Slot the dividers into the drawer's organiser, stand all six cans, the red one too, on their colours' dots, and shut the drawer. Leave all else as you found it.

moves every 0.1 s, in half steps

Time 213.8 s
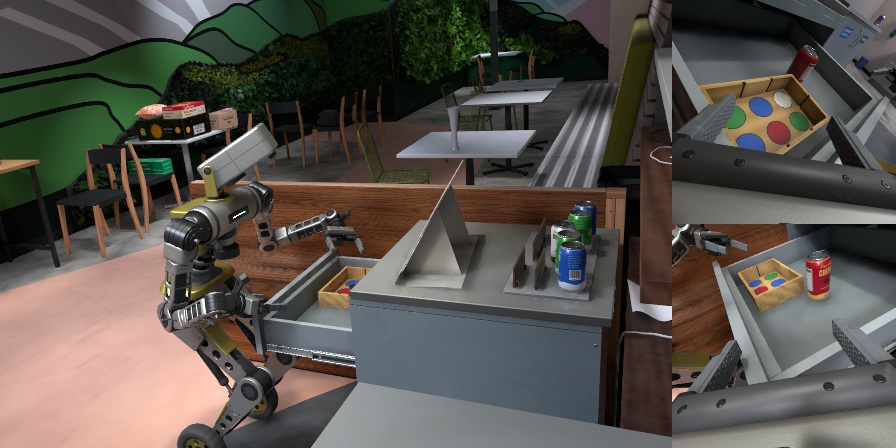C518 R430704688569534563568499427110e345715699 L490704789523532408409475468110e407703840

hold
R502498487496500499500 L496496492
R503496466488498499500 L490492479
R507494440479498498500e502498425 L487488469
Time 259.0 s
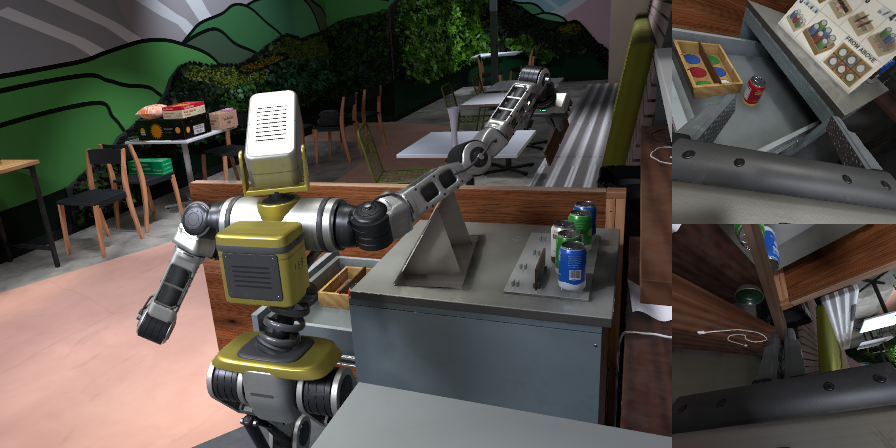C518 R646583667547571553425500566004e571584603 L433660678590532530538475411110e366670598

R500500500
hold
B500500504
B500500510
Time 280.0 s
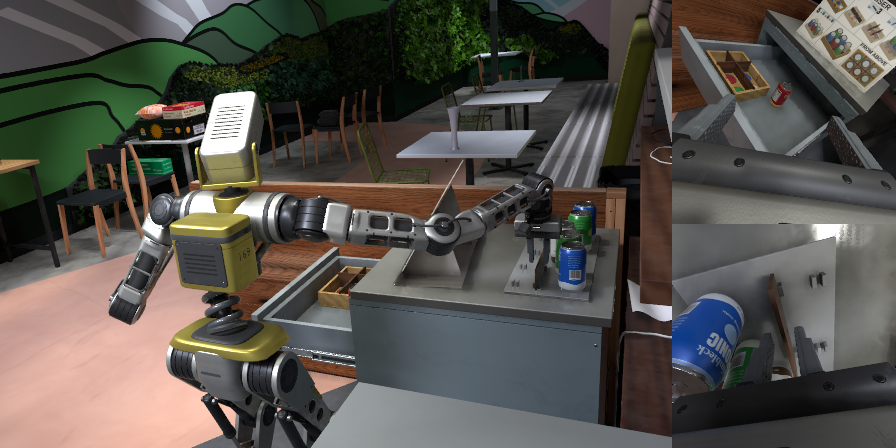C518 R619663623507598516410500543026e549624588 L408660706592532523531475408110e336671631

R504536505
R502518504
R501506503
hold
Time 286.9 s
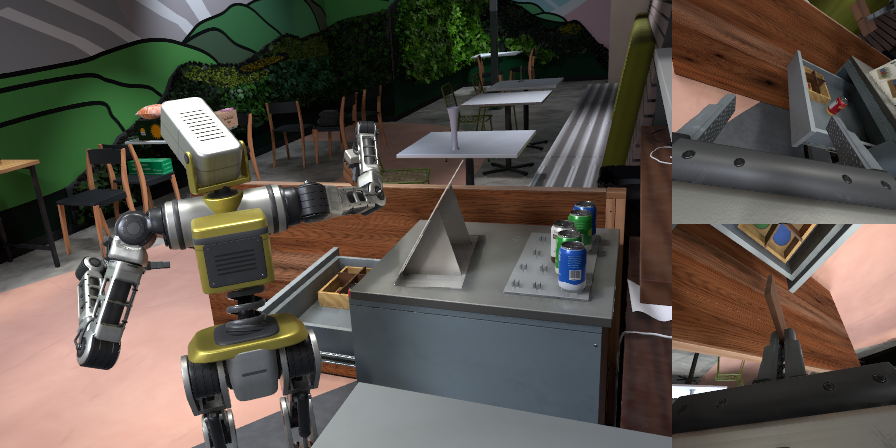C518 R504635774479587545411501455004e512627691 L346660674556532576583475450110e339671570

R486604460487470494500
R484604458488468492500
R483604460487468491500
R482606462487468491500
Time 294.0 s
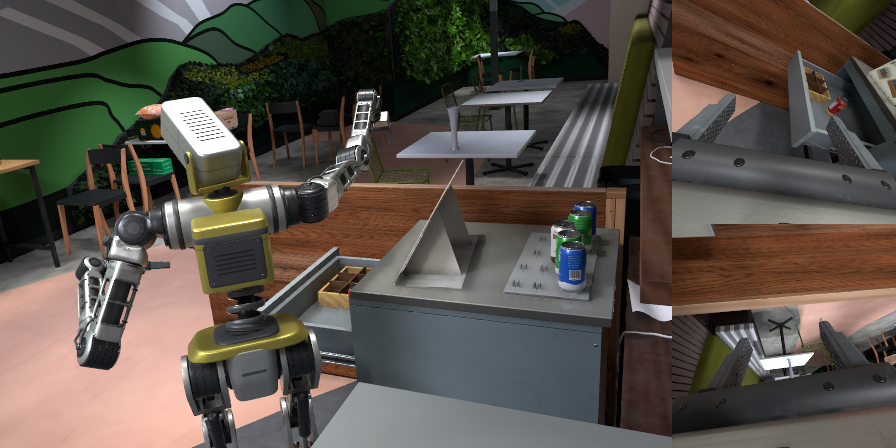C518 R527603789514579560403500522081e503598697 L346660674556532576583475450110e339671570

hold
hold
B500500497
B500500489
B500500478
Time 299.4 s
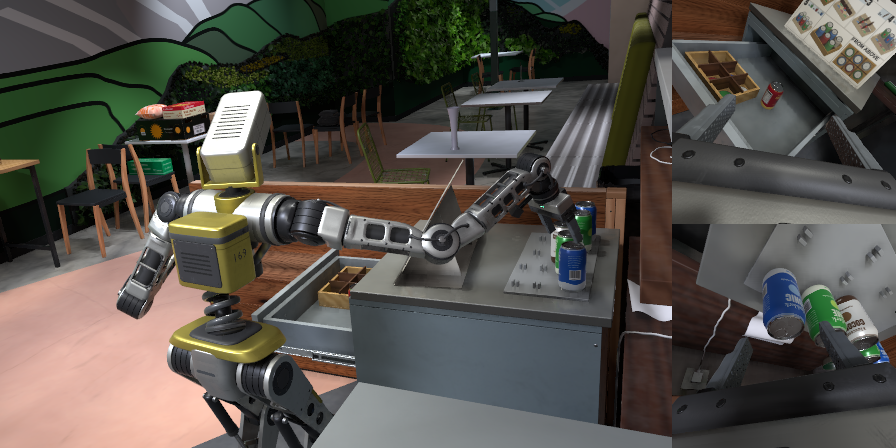C518 R630639606542589519460500592081e547625575 L418660707594532514523475406110e339671639

R511528505
R519542508
R524552511
R524554511
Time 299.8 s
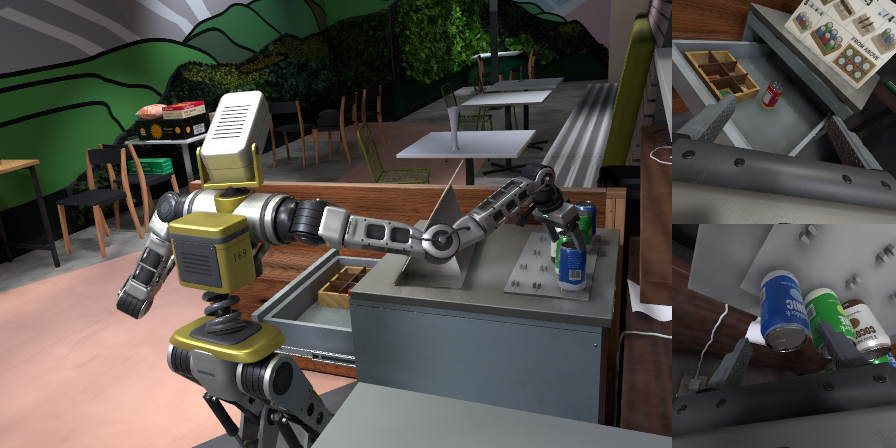C518 R633647608541589518461500592081e547626578 L418660707594532514523475406110e339671639

R522550510
R517540507
R513528506
R508514503
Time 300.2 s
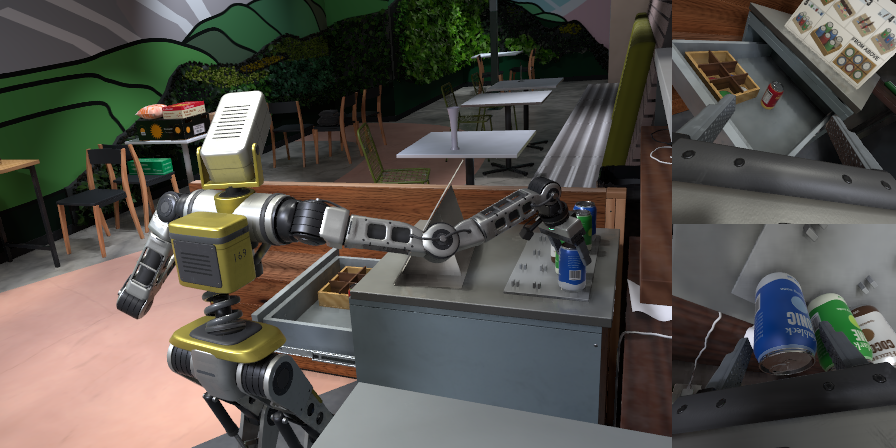C518 R637656609541589518460500592081e547626582 L418660707594532514523475406110e339671639

hold
hold
R500498500500500500460
R500500500500500500460
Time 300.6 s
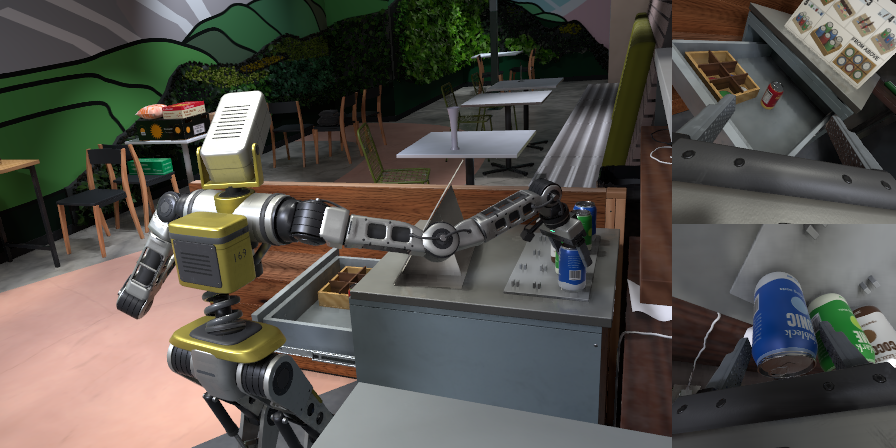C518 R638657610541589518461500592073e547626583 L418660707594532514523475406110e339671639

R500500500500500500460
R500500500500500500490
R500498500500500500490
R500480500500500500490
R500456500500502500500
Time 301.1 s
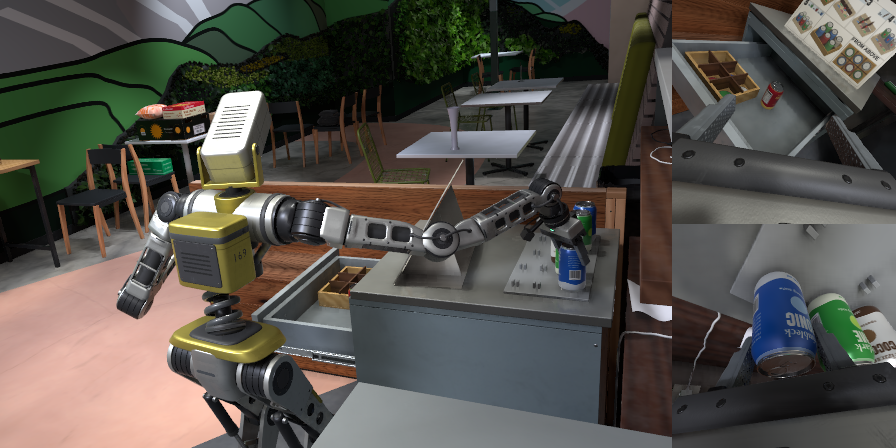C518 R638656610541590518460500592065e548626583 L418660707594533514523475406110e339671639

R499422497500506500500
R497398493501510498500
R497386491501516498500
R495386489500520500500
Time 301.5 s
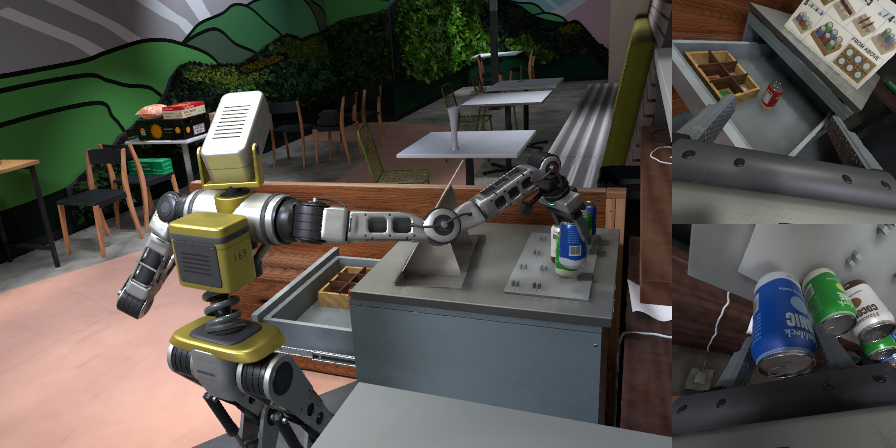C518 R637637608542589515467500595065e549616586 L418660707594533514523475406110e339671639

R493386486500520500500
R490386479501520498500
R488390468501522498500
R482394462501522498500
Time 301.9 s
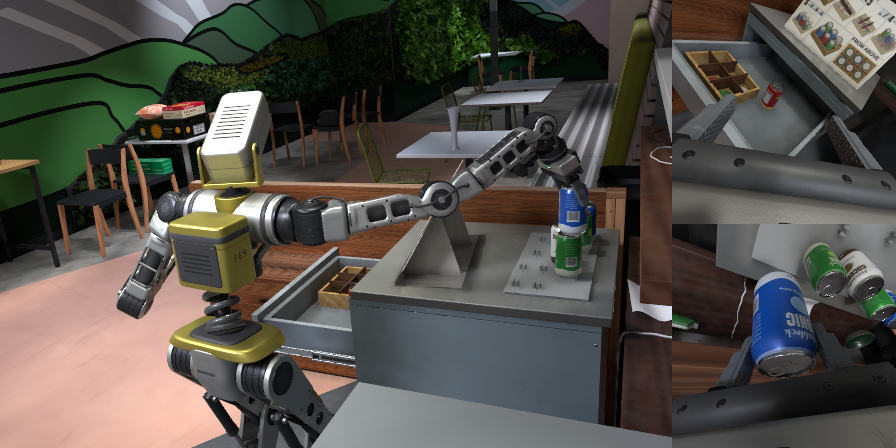C518 R635613604544590508482500598065e549600590 L418660707594532514523475406110e339671639

R476400450500522500500
R471404442500520500500
R471408447500522500500
R470416458499524497500
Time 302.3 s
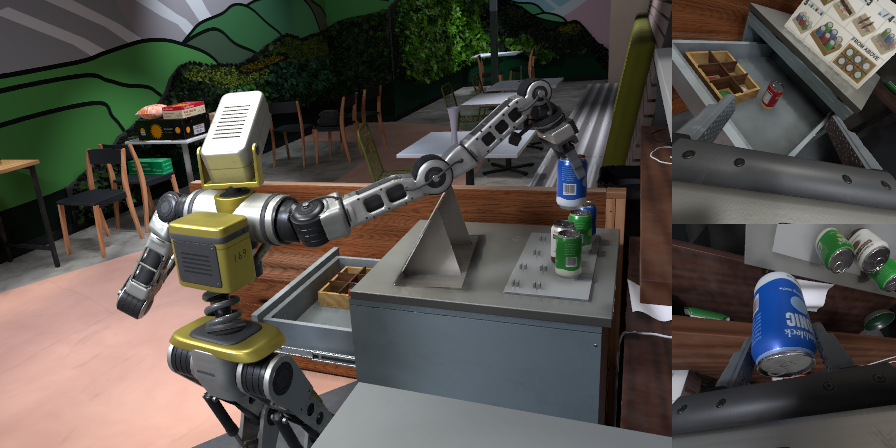C518 R630593592544590501499500600065e546584589 L418660707594532514523475406110e339671639

R474440485499522497500
R484464509500516500500
R493484514
hold
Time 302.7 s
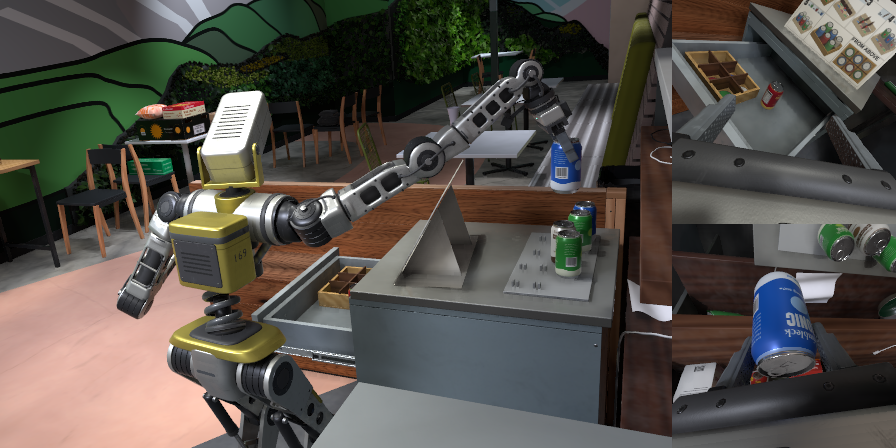C518 R626585592544590496510500599065e542576590 L418660707594532514523475406110e339671639

hold
hold
hold
B500500505
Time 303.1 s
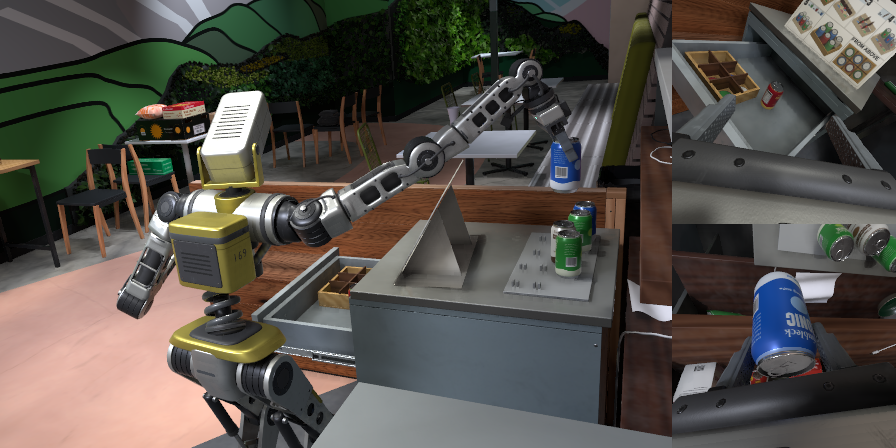C518 R626585592544590496510500599065e542576590 L418660707594532514523475406110e339671639

B500500512
B500500522
R498498503 B500500530
R497498505 L497500501 B500500539
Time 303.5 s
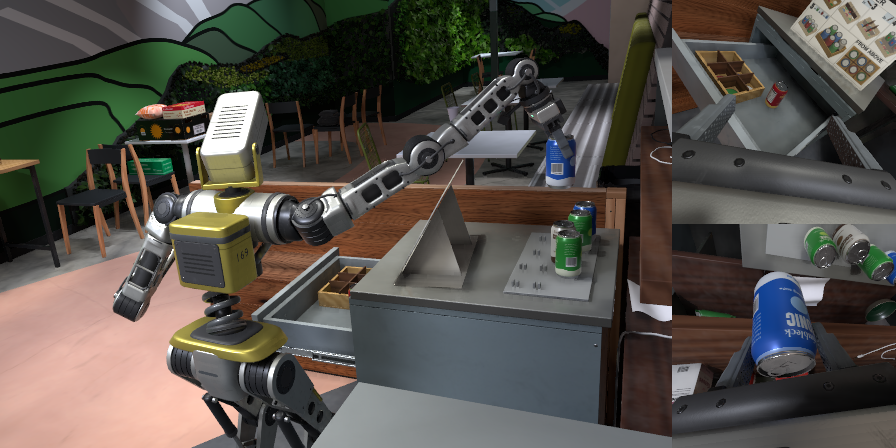C518 R626585604544590498504500600065e543577598 L412660706593533519528475407110e337671634

B500500547
B500500554
R499496502 B500500560
R499496502 B500500566
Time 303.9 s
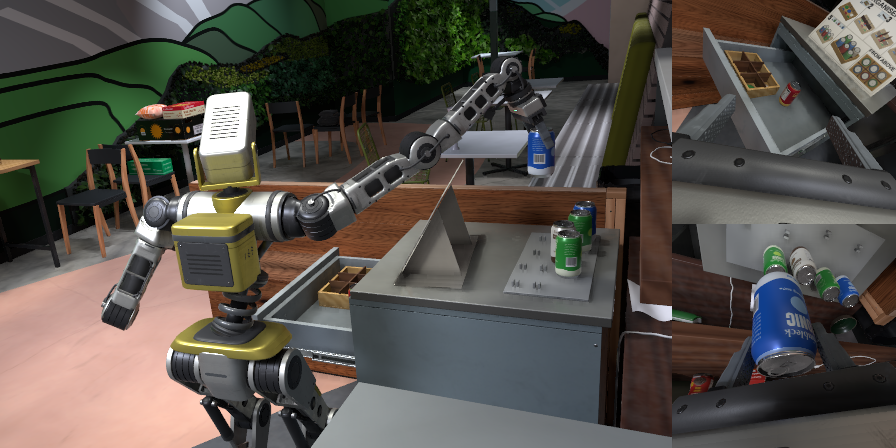C518 R624585636544590505489500599065e543577617 L396660704589533533542475413110e334670621

B500500572
L498500499 B500500576
R497498501 B500500579
B500500582
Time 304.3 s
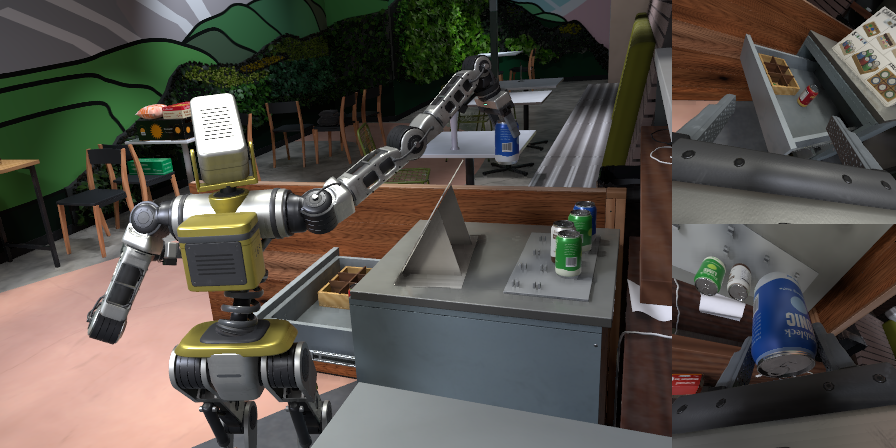C518 R612585680542590515467500594065e537577644 L375660696579533552560475424110e332670601

B500500583
B500500584
R498494499501500498500 B500500583
B500500582
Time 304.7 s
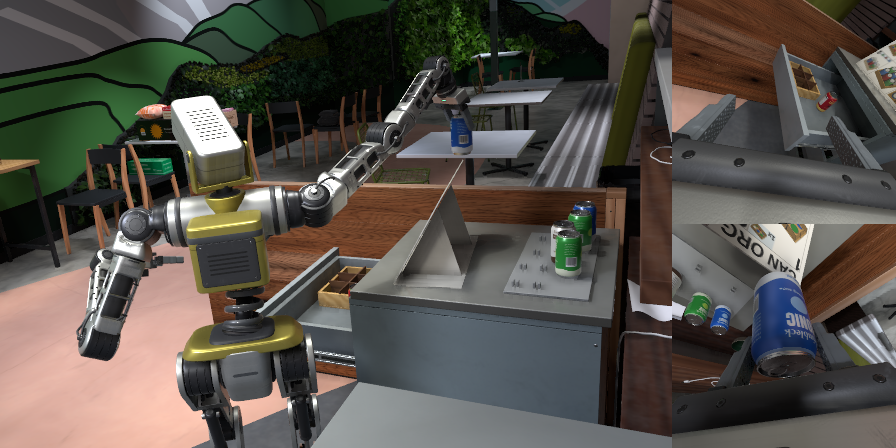C518 R587585725537589525445500583065e524578671 L354660681564532570577475442110e336670579

B500500579
B500500575
B500500571
B500500566
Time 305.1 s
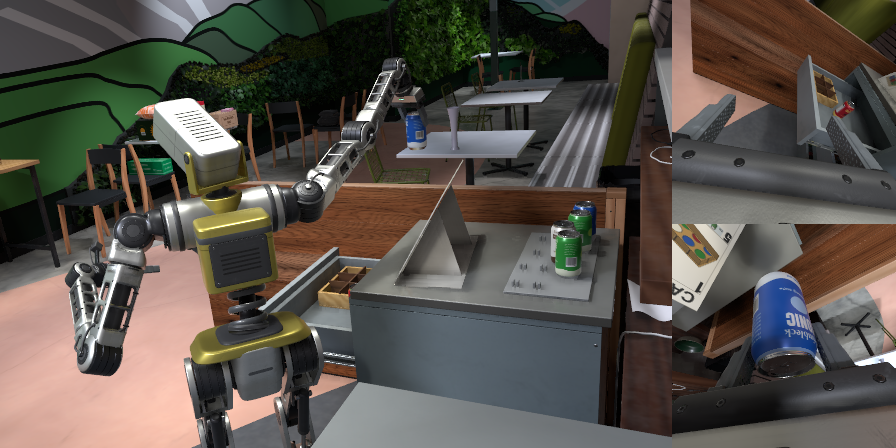C518 R556585760531589533427500569065e506578693 L338660664546532583588475460110e344670560

R501498498 B500500560
B500500553
B500500546
B500500539
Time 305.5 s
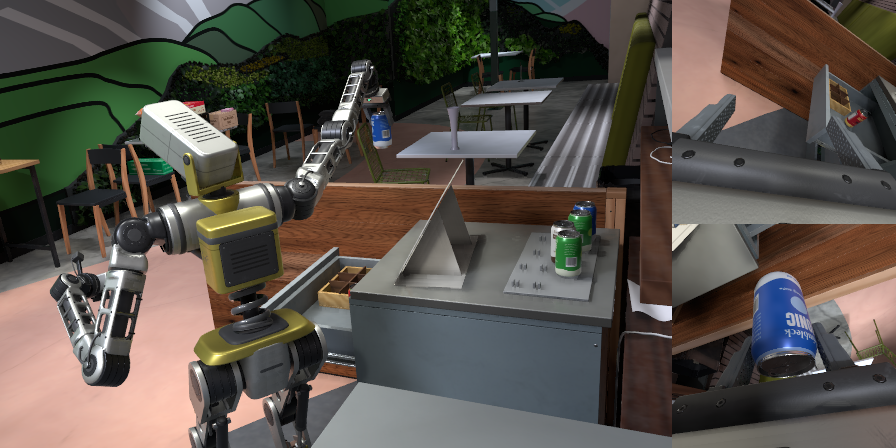C518 R529585779525589537417500556065e491578705 L330660650532532589594475475110e352670548

B500500530
R502496497 L501500503 B500500521
B500500512
R502498497
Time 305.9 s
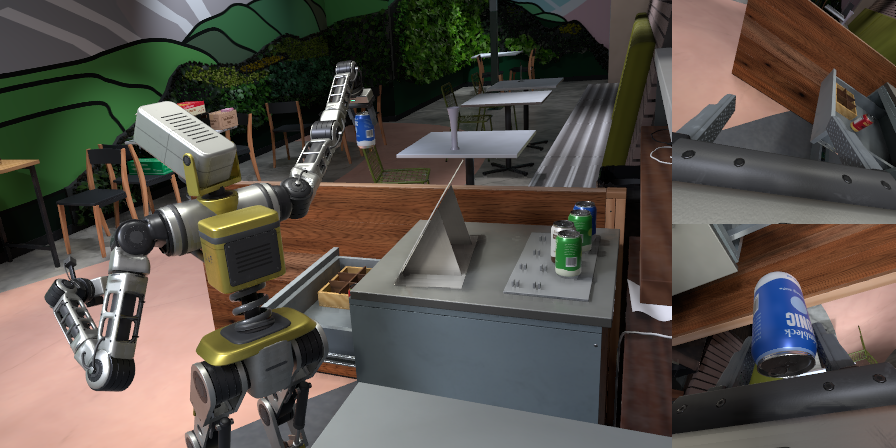C518 R517585786523589539414500550065e484578710 L327660644526532591595475482110e356670544

hold
R501498498
hold
hold
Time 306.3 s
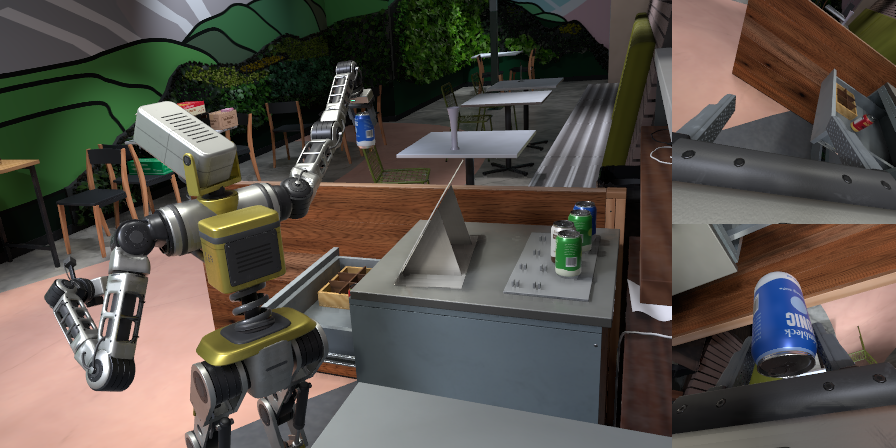C518 R517585786522589539413500550065e484578710 L327660644526533591595475482110e356670544

R501516506500506500500
R504540515500510500500
R509568526500518500500
R509586530500524500500
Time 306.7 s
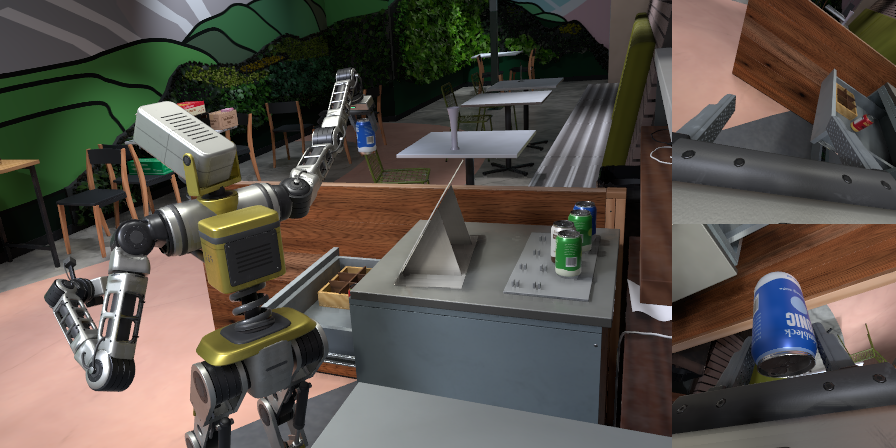C518 R518593789525589537417500556065e485585713 L327660644526533591595475482110e356670544

R507598529500526500500
R505604525500528500500
R501608520500530500500
R497608512500530500500
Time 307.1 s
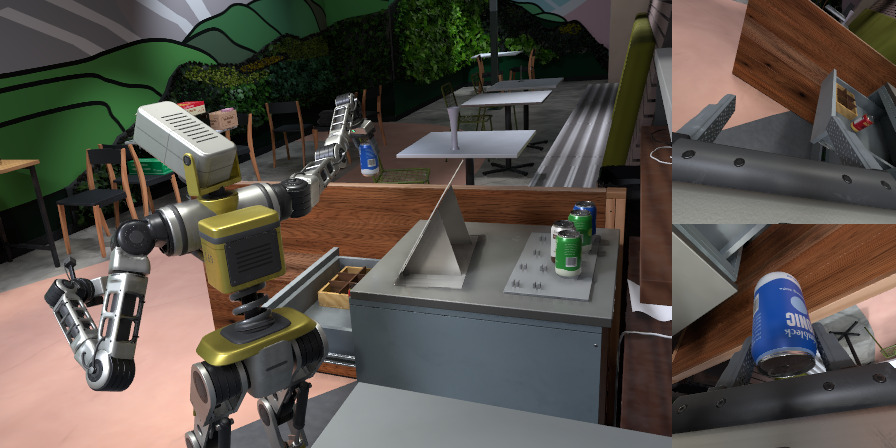C518 R519616795533589531431500573065e485600716 L327660644526533591595475482110e356670544

R489608502500522500500
R484606494500512500500
R481602482500508500500
R474600473500508500500
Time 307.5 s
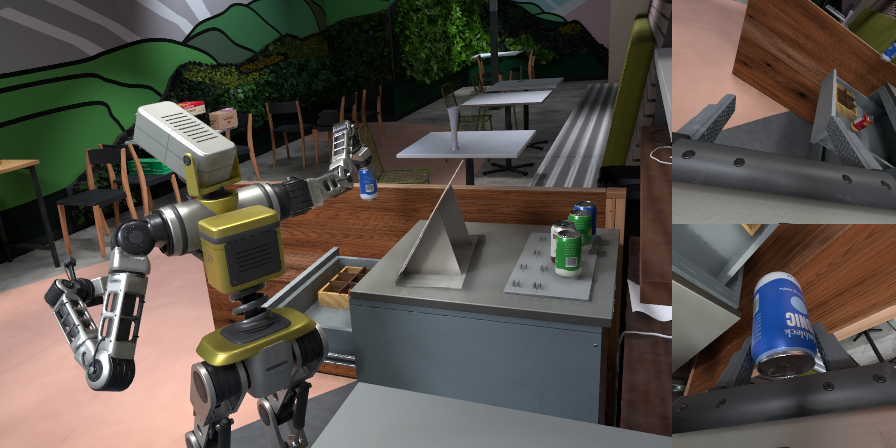C518 R516639794536589527440500580065e490619714 L327660644526533591595475482110e356670544

R470598466500508500500
R467596459498506499500e533574457
R466594451498508499500e533566455
R466592446500508500500e527564453
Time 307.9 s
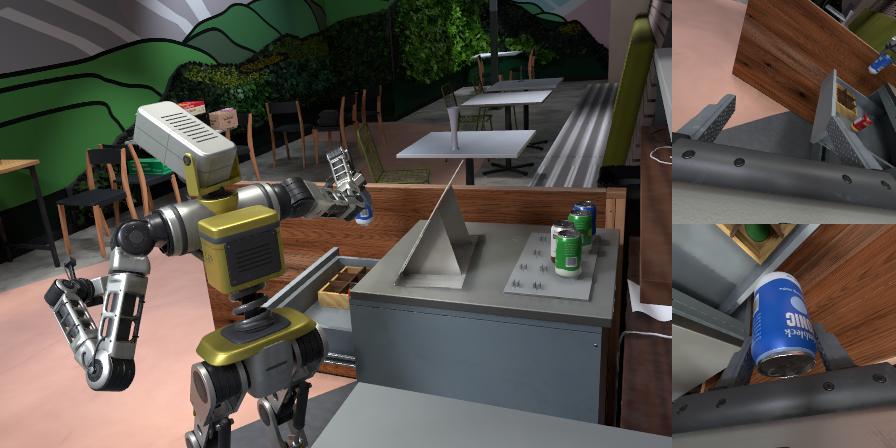C518 R509660786538589525445500584065e497636705 L327660644526533591595475482110e356670544

R471588440499510502500
R476584431497514501500
R483578421498518499500
R491574417500520500500
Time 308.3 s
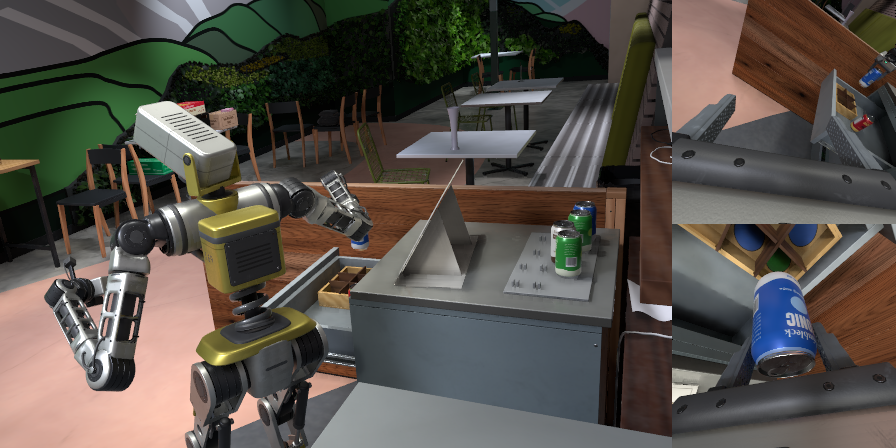C518 R504679772540589521453500588065e501649693 L327660644526533591595475482110e356670544

R497578436500516500500
R498586460
R498574482
R499552494
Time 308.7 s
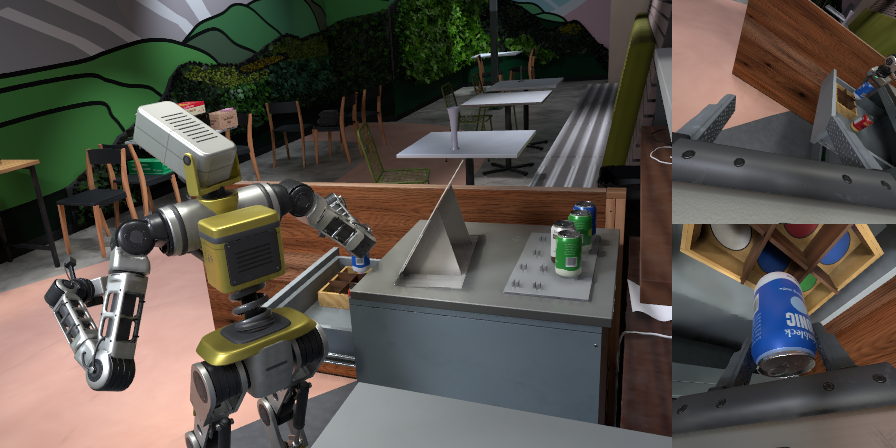C518 R503696762542589518460500592065e501658683 L327660644526533591595475482110e356670544

R500524500
R499506502500500500500
hold
R498496499
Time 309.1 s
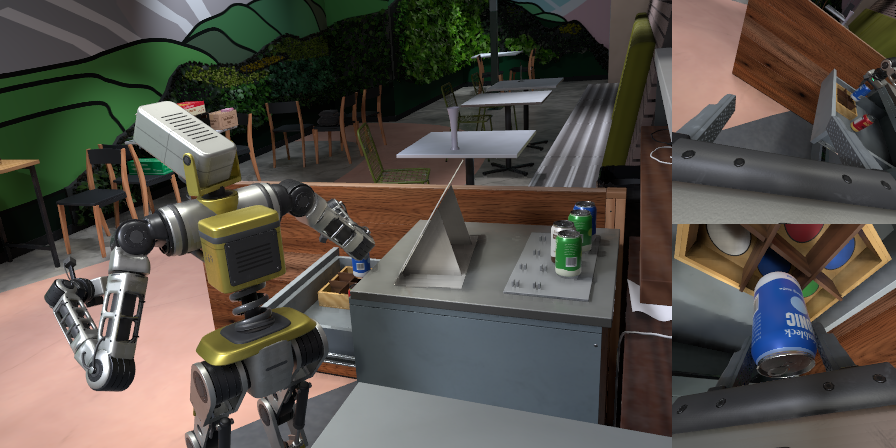C518 R503699762541589518460500592065e500659683 L327660644526533591595475482110e356670544

hold
R500500500
R500512500
R500526500
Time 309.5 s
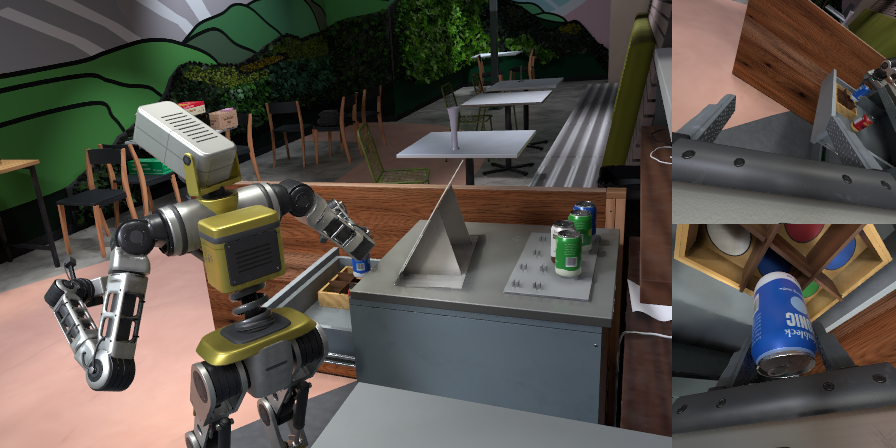C518 R503700762542589518460500592065e500659683 L327660644526532591595475482110e356670544

R500544500
R498554499
R498552499
R498544499
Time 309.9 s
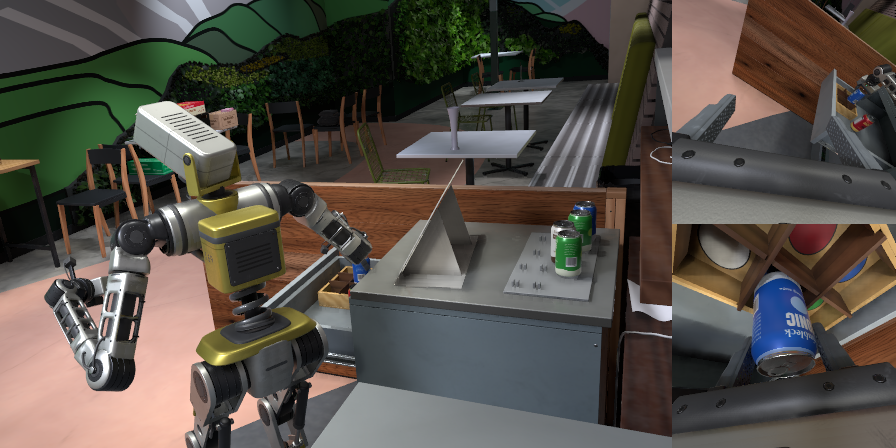C518 R503711762542589518460500592065e497662682 L327660644526533591595475482110e356670544

R500534500
R500526500500500500514
R500514500500500500512
hold
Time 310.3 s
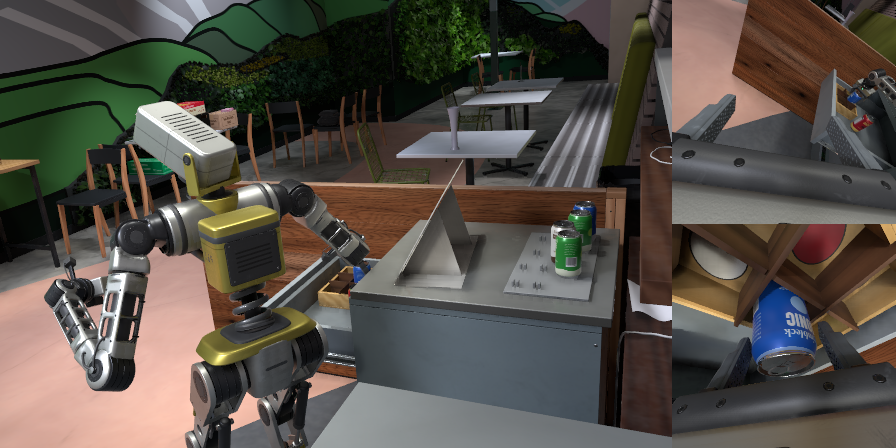C518 R504717762542589518460500592077e496663682 L327660644526532591595475482110e356670544

hold
R498500499
R493486496e510496499
R486466493
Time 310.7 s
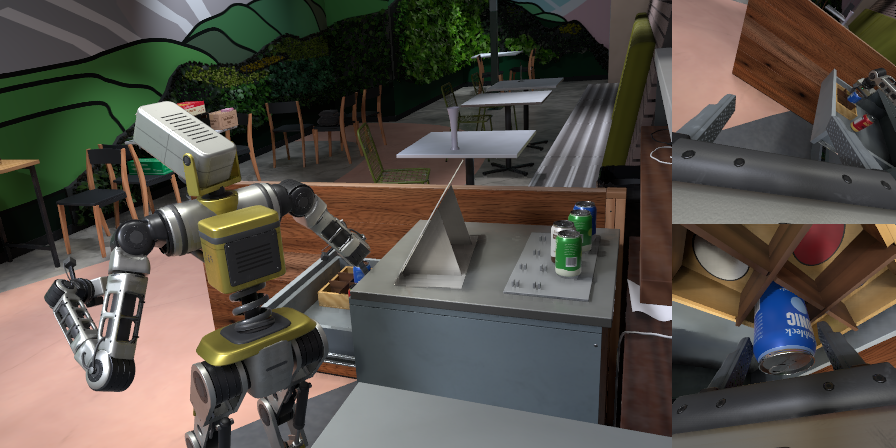C518 R503715762542589518460500592077e496663682 L327660644526532591595475482110e356671544

R477442492
R473422494
R490412515501494498500
R514412540501486498500
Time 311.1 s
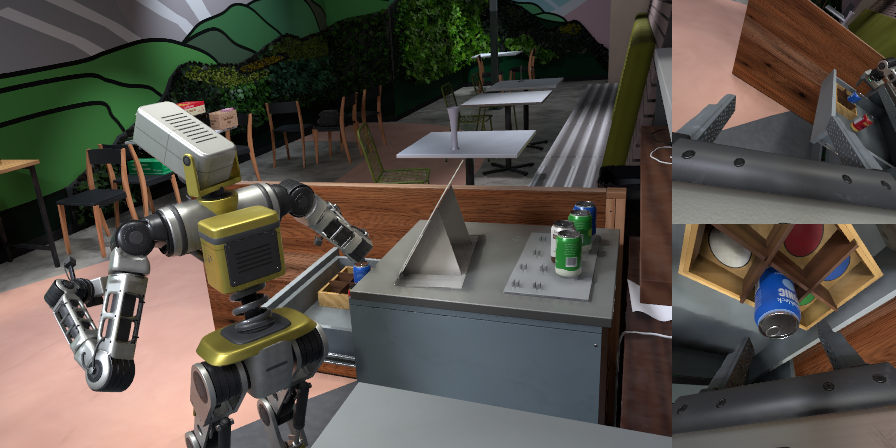C518 R499699763542589520457500590077e499661683 L327660644526532591595475482110e356671544

R530414556502482497500
R537416560502482497500
R537418560502482497500
R535416559502482497500
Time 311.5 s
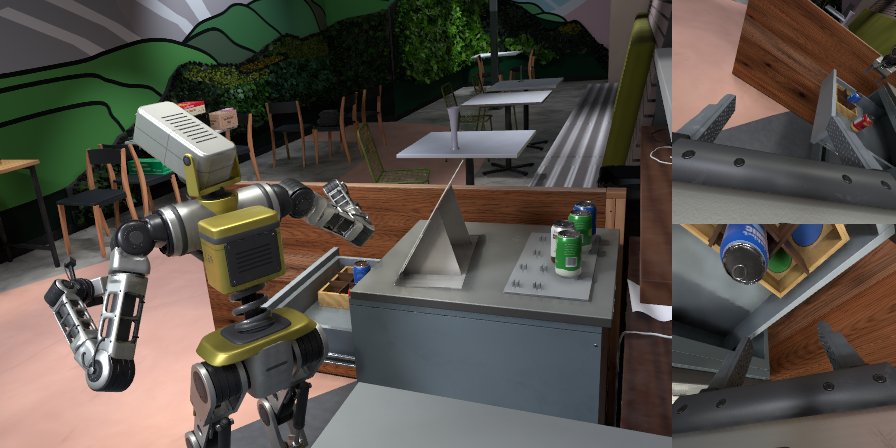C518 R507681776540587527445500584077e501651692 L327660644526532591595475482110e356671544

R533416558502482497500
R533414558502480497500
R533412555502480497500
R530410552502482497500
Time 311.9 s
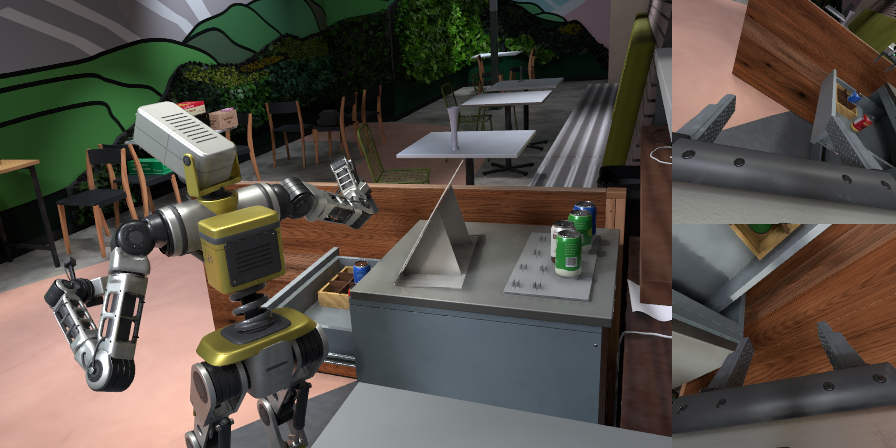C518 R514662788538586533434500575077e501639700 L327660644526532591595475482110e356671544

R529410550505484496500
R530408549505484496500
R530406542504482498500
R528402533504482498500
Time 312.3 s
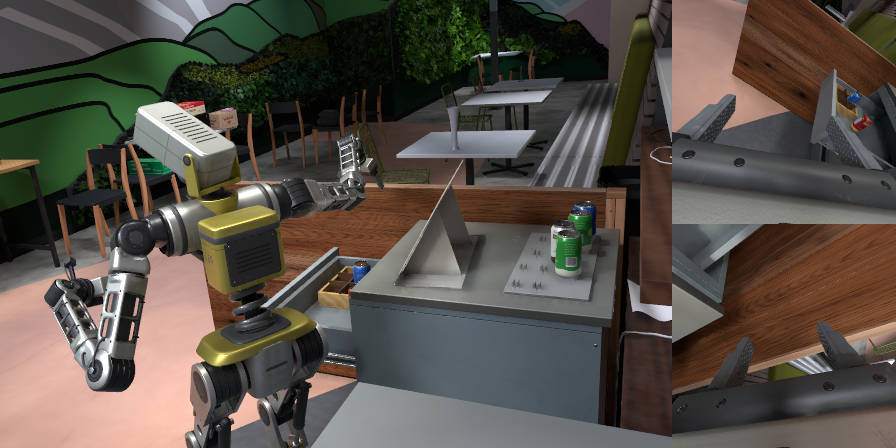C518 R520643797535585540425500566077e497627708 L327660644526532591595475482110e356671544

R528398523502484497500
R527396518504484498505
R528396512505482496500
R528398504505480496500
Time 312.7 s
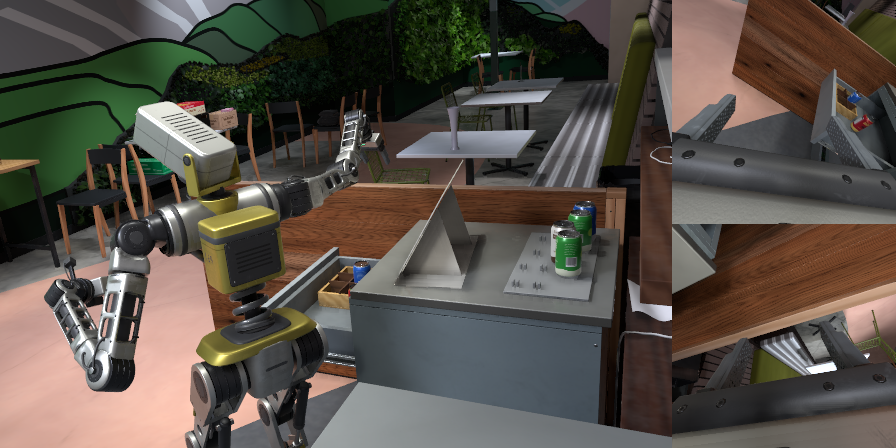C518 R526621800531583546417500556082e493611713 L327660644526532591595475482110e356671544

R526402501504480498500
R524408497504482498500
R519426496504486498500
R515450496504492498503
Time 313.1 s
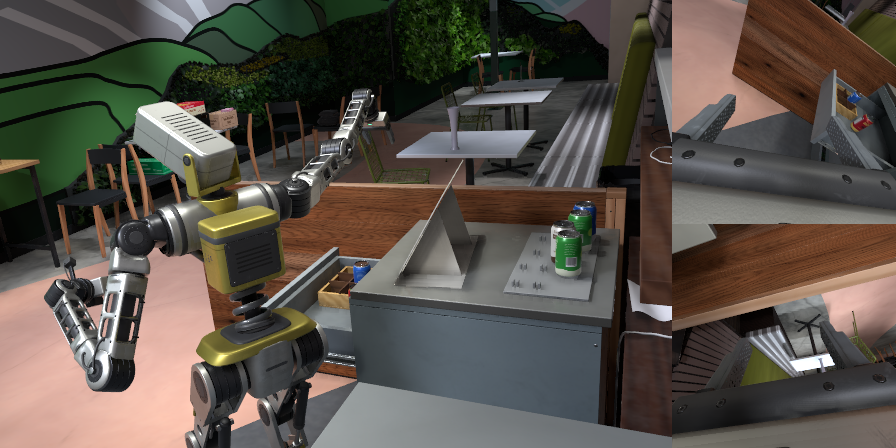C518 R531604799526582552411500545083e491593712 L327660644526532591595475482110e356671544

R507474497
R502490501500500500496
R501498503500500500500
hold
